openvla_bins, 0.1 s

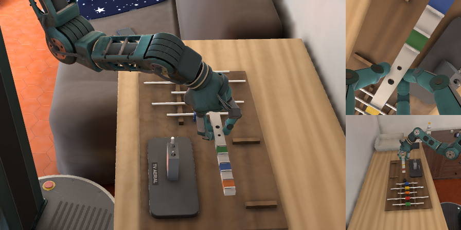R 88 36 1109, 14 72 68, -99 15 5, 15, tips 0 -30 153, 7 4 152, -7 4 153. Camera 916, 2 -73 -68

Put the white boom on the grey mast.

112 127 121 128 128 128 0 128 128 128 128 128 128 128 128 128
